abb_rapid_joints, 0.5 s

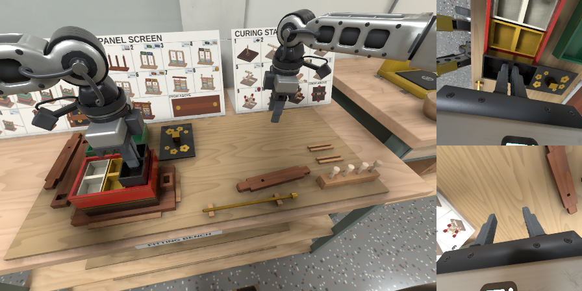R joints 101 42 -105 81 -81 84 -38, 522 -249 134, 0 0 -100, -97 25 0, 50. L joints 101 38 -97 111 -82 86 -18, 397 121 146, -1 0 -100, 100 0 -1, 7. Torso joints 373. Base. Head -10 46. Camera 119 -14 447, 68 -12 -72, -17 -98 0
T_ROB_R: MoveAbsJ [101.2,42.0,-104.6,80.7,-80.7,84.4,-38.1], vmax, fine, tool0;
T_ROB_R: g_MoveTo 49.8;
T_ROB_L: MoveAbsJ [100.6,38.1,-97.1,111.0,-81.8,86.5,-17.8], vmax, fine, tool0;
T_ROB_L: g_MoveTo 6.8;
Set_torso [373.1];
Set_base [0.0,0.0,0.0];
Set_head [-10.0,46.0];

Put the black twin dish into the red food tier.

T_ROB_L: MoveAbsJ [98.3,38.9,-98.1,111.9,-84.8,83.7,-17.7], vmax, fine, tool0;
T_ROB_L: g_MoveTo 0.2;
Set_base [0.0,0.1,0.0];
Set_head [-10.1,46.0];
